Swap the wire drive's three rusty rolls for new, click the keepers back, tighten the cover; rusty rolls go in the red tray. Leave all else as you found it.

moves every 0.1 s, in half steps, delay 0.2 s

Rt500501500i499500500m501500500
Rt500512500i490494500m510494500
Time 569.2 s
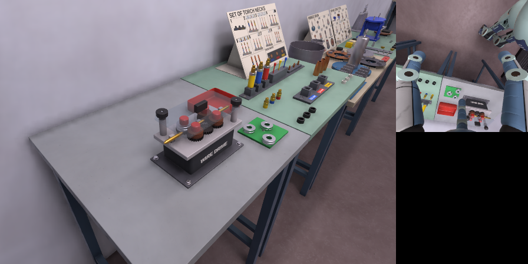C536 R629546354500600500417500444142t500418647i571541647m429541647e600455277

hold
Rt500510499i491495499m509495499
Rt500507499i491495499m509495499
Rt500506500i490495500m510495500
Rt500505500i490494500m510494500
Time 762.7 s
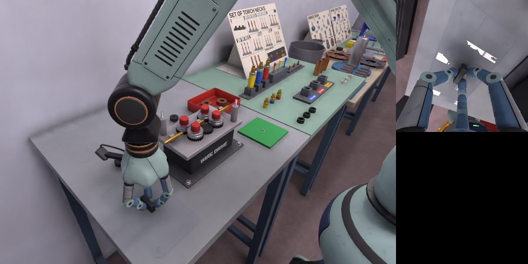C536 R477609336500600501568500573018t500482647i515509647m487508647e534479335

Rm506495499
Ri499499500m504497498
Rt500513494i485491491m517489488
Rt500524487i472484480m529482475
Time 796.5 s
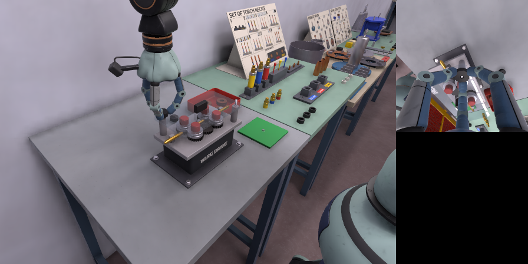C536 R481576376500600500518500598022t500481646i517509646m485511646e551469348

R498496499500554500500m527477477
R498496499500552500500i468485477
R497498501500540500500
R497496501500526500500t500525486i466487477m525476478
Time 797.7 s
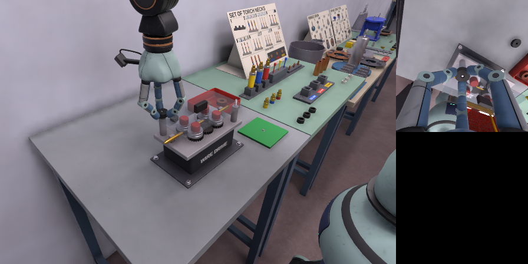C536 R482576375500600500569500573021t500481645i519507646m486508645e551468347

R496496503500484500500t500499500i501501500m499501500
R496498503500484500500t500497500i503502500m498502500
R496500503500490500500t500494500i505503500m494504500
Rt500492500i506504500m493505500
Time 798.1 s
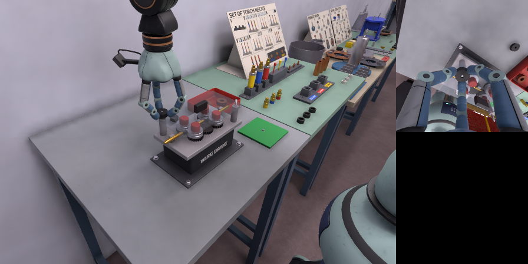C536 R481575376500600500562500578026t500479646i520509646m483510646e551469347

Rt500494500i503504500m493505500
Ri501503500m496502500
hold
R500494500i500501500
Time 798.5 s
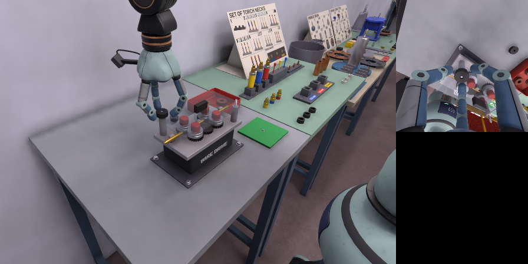C536 R481575376500600500560500580041t500471646i525513646m475515646e551469348

R500476500
R502460505500484500500
R501460525500442500500
R502470550500404500500
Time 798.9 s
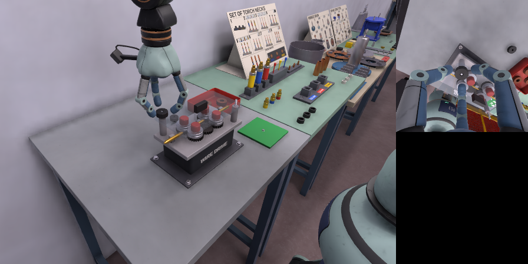C536 R481572376500600501559500581042t500471646i525514646m475515646e552468347

R502500581500388500500
R501528603501386498500
R502548606501388498500
R502558604500386500500
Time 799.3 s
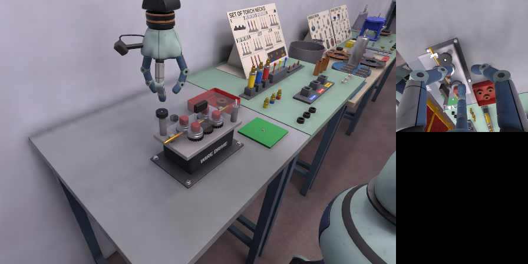C536 R482569390500600500492500600042t500471646i525514646m474515646e553469351

R503566597502386501500
R502574590502386501500
R501584583502386501500
R500588572502400501500
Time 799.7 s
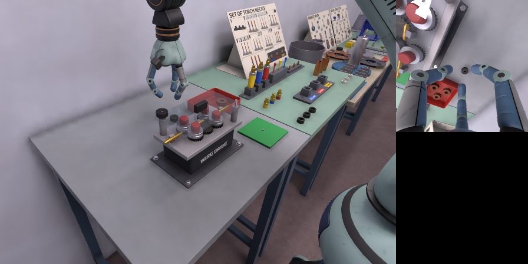C536 R483582412500600499419501558042t500471646i525514646m474515646e546479364

R500586549502442501500
R500574527502480501500
R501542512
hold
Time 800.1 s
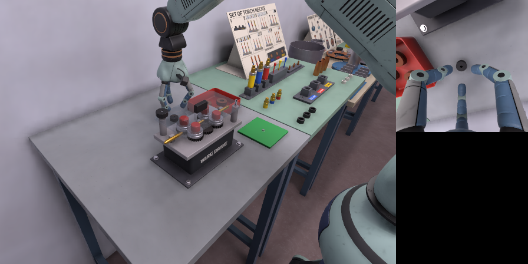C536 R484601425501600499400501504042t500471646i525514646m474515646e541494375

hold
hold
hold
R499518497
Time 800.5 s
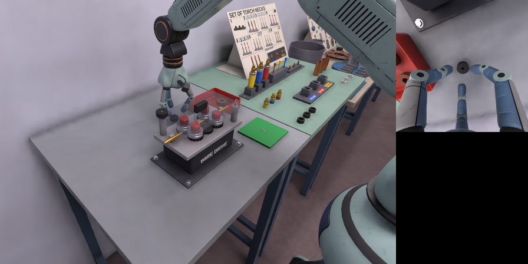C536 R484604426500600500400500503042t500471646i525514646m474515646e540497377

R498534495
R499536497
R500526500
R500514500
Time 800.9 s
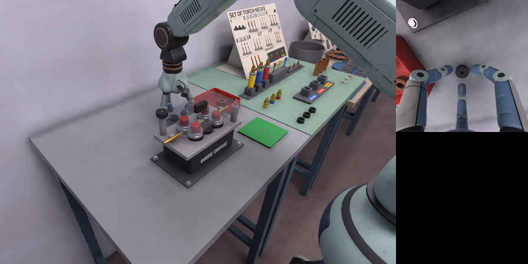C536 R483608426500600500400500503042t500471646i525514646m474515646e539498377

hold
R500500500
hold
Rt500504500i496498500m503498500
hold
Ri496498500
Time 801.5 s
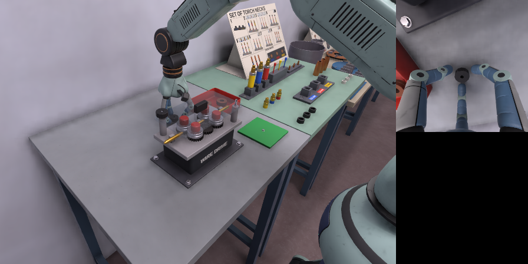C536 R483611426500600500400500503042t500471646i525514646m474515646e538500378

Rt500504500i496498500m503498500
Ri496498500m503498500
Rt500504500i496498500m503498500
Rt500504500i496498500m503499500
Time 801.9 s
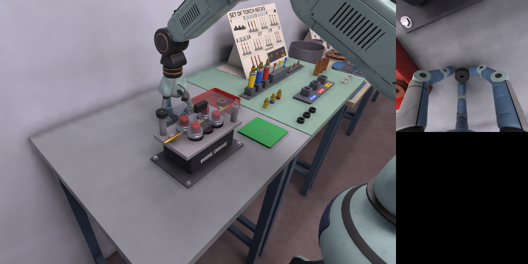C536 R483611426500600500400500503033t500476646i521512646m478513646e538500378

Ri496498500m503499500
Rt500499500i499499499m500501500
Rt500503498i494496497m505497498
Rt500508496i489493494m510494495
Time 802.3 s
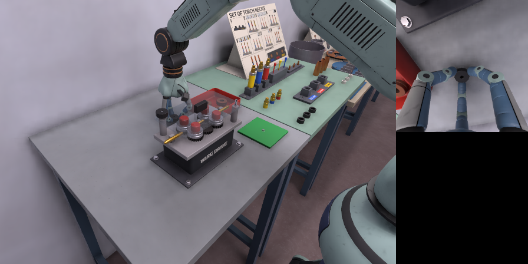C536 R484611426500600500400500503026t500479647i517510647m480511646e538500378

Rt500507497i491495495m509495496
Ri491495496
Rt500507498
hold
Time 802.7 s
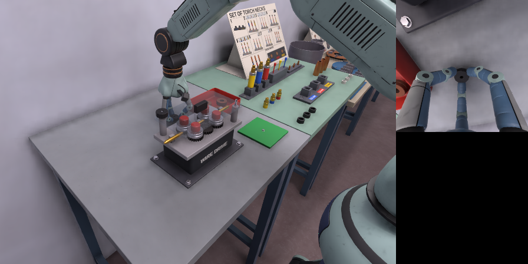C536 R483611426500600500400500503024t500480646i516509646m481510646e538500378

Ri491494495m509495496
Rt500507497i490494495
hold
R500498500
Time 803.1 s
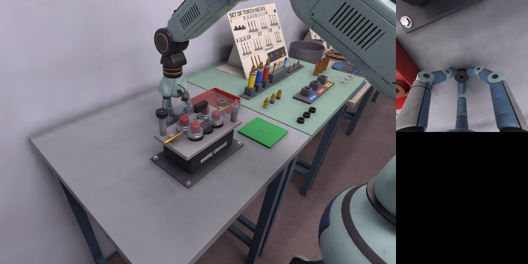C536 R483611426500600500400500503024t500480646i516510646m481510646e538500378

R500480500
R500458500500494500500t500508497i490493495m510494496
R501426498500462500500
R504402495500428500500i489493494m511494495
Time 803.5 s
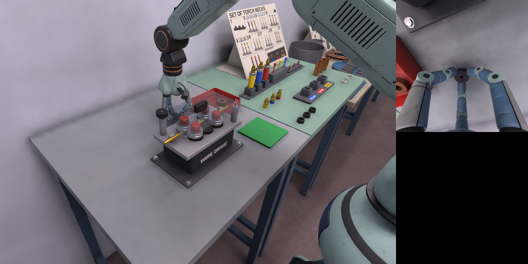C536 R483608426500600500400500502024t500480646i516510646m481510646e539499378

R508384493500414500500t500509496i488493494
R514380489501412498500t500510496m512494495
R520380486501412498500i488492494
R528384478498412499500
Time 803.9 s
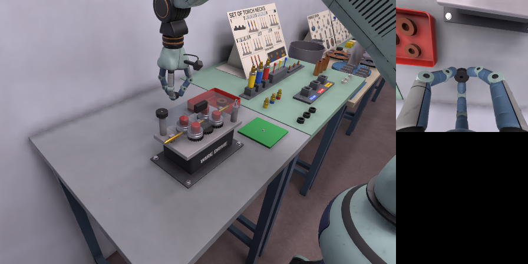C536 R485586425500600500413500452024t500480646i516509646m481510646e544489373

R541390471498410499500
R553400464501412498500
R570416452501410498500
R585440441499410497500
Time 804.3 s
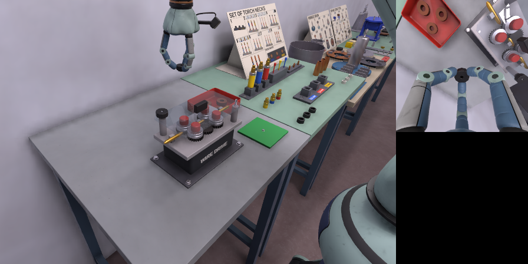C536 R492561419500600500462500407024t500480646i517509646m482510646e553475365

R594474435499412497500
R600504433498414499500m511493494
R594538437498434499500
R584564443499456497500
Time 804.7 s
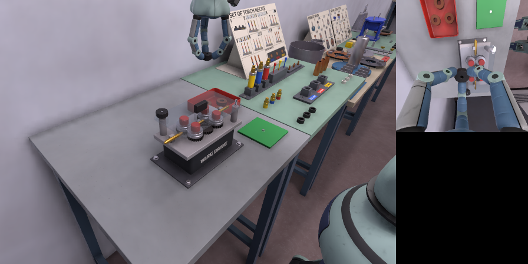C536 R511550406500600501529501404024t500480646i517509646m482510646e570461351

R561580458499480497500
R540584473
R520558487500500500500
R506526496
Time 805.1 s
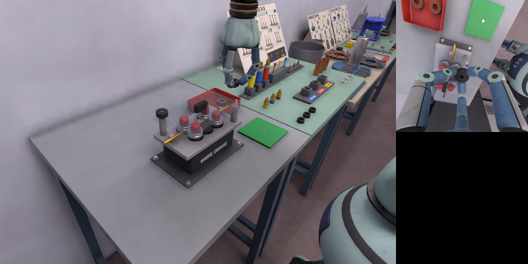C536 R527565394500600500554500416024t500480646i517509646m482510646e580456343

R503510499
hold
hold
hold
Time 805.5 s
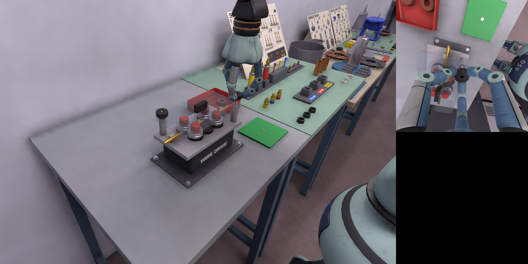C536 R528571393500600500554500416024t500480646i517509646m482510646e578456344

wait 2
R499504502
R499508502
R500510500
R500510500
R500510500
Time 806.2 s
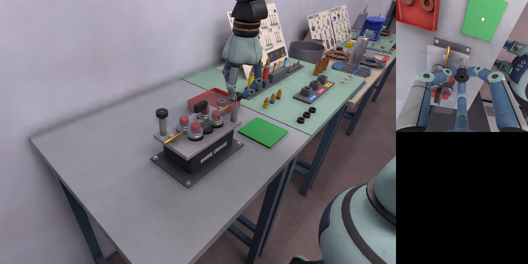C536 R528572394500600500554500416024t500480646i517509646m482510645e578456345

R500510500
R500508500
hold
hold
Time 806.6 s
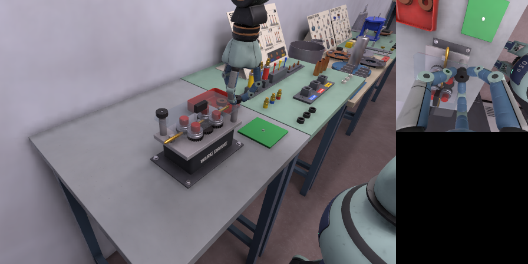C536 R528574394500600500554500416024t500480646i517509646m482510645e577457346

R500502500500546500500
R500502500500592500500i487493494m510492495
R500502500500608500500
R500502500500610500500
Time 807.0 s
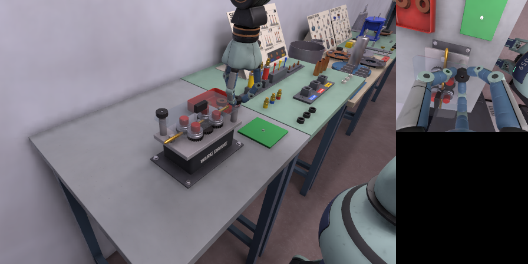C536 R528575394500600500542500409024t500480646i517509646m482511645e577457346

R500502500499608502500
R500502500499612502500
R500502500498612499500
R498502499498610499500
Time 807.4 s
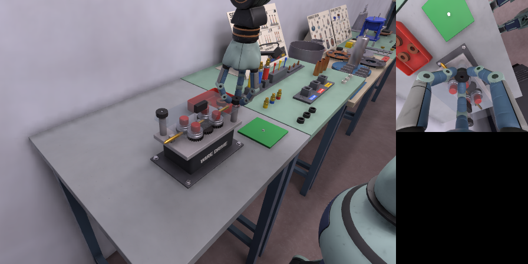C536 R528575393500600501462501407024t500480646i517509646m482510646e577457346

R498502499500610500500
R500502500500608500500
R500502500499610502500
R498502499499610502500
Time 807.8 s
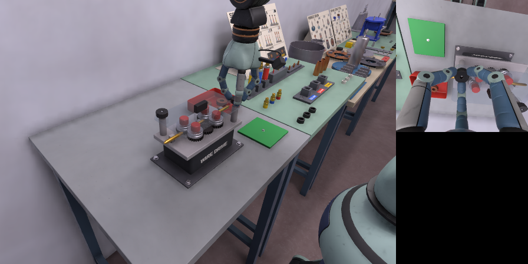C536 R528575393501600500406501467024t500480646i517509646m482510646e577457346

R498500499500608500500
R500500500500610500500
R499502502500608500500
R499502502499610502500
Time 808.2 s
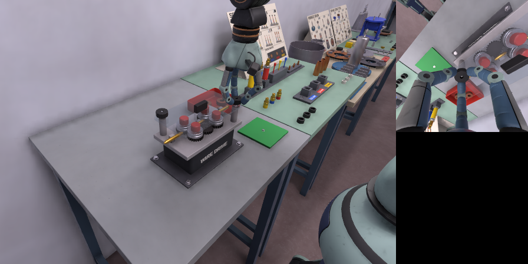C536 R528575393500600500412500548024t500480646i516509646m481510646e577457346

R500500500499612502500
R500500500500610500500
R499502502500608500500
R499502502500610500500
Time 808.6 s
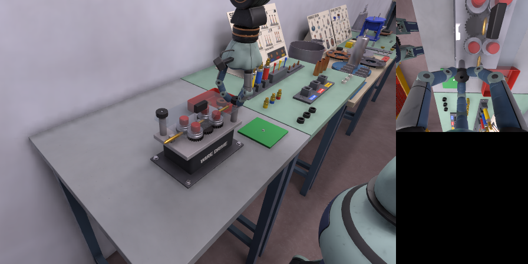C536 R528575393500600500478500597024t500480646i516509646m481510646e577457346

R500500500500612500500
R500500500500608500500
R500500500500610500500
R500500500500612500500
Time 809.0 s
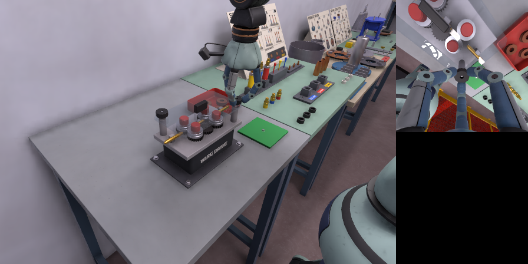C536 R528575394500600500557500582024t500480646i516509646m481510646e576457346

R500500500502608501500t500510495m511494495
R500500500502610501500
R500500500500608500500
R500500500500602500500
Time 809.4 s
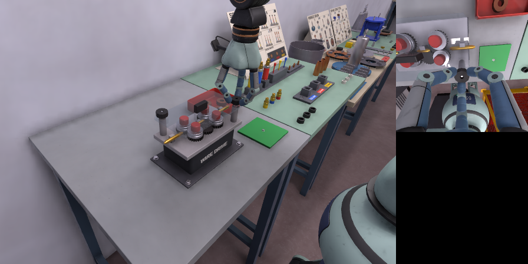C536 R528575394500600500599500512024t500480646i516510646m481510646e577457346

R500500500500562500500
R500500500500522500500
hold
hold
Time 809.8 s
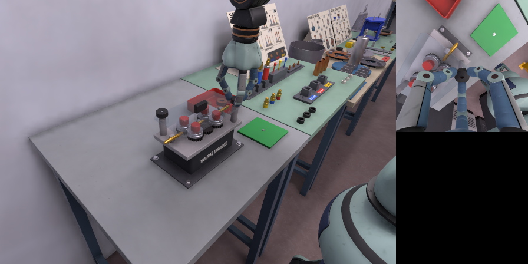C536 R528575394500600500585500447024t500481646i516510646m482510646e577457346

R500500500500496500500t500505498i494496497m506496498
R498500499500484500500t500499500i499500500m501500500
R498498499500444500500t500498500i502501500m498501500
R500500500500404500500t500496500i503501500m497502500
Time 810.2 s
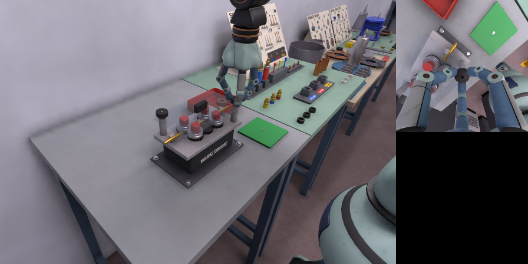C536 R528575394501600500585500447024t500480646i517510646m482510646e577457346

R500500500500384500500
R500500500500382500500t500498500m499501500
R500500500500384500500t500499500i503501500
R500500500500382500500t500499500m499500500
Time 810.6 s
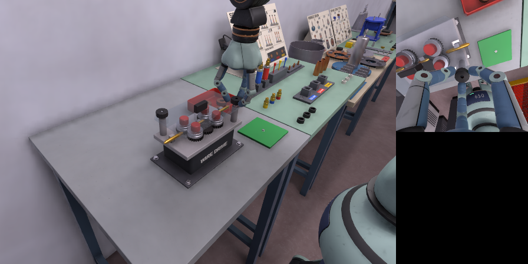C536 R528575394500600500600500507031t500477646i520511647m479512646e577457346

R500500500500384500500t500498501
R500500500500382500500i501501500
R500500500500380500500m499501501
R500500500501382498500m500501500
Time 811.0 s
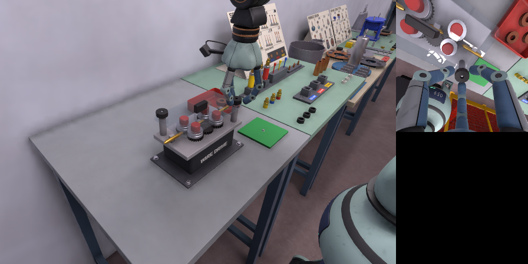C536 R528574393500600500558500581034t500475646i522512647m478512646e577457346

R500500500501384498500
R500500500500384500500
R500500500500382500500
R500500500500382500500
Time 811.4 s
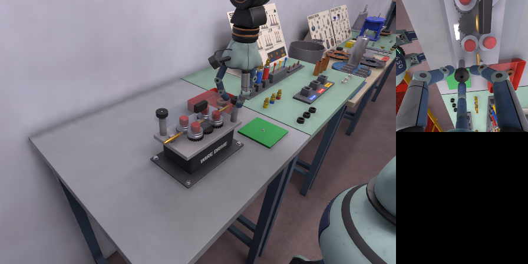C536 R528574393500600501473500596036t500474647i522513647m478513646e577457346

R500500500501380498500
R500500500501384498500
R500500500500382500500
R500500500500384500500
